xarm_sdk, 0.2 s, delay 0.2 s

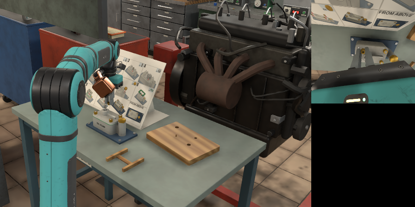R 575 427 949, 0 -1 -100, 37 -93 1, 12. Camera -257 -671 1583, 64 64 -42, 71 -70 4
arm.set_servo_cartesian([575.3, 427.0, 948.8, 179.5, -0.1, 21.9])
arm.set_gripper_position(95)

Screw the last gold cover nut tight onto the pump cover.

arm.set_servo_cartesian([566.0, 442.6, 938.2, 180.2, -0.1, 30.1])
arm.set_gripper_position(1)
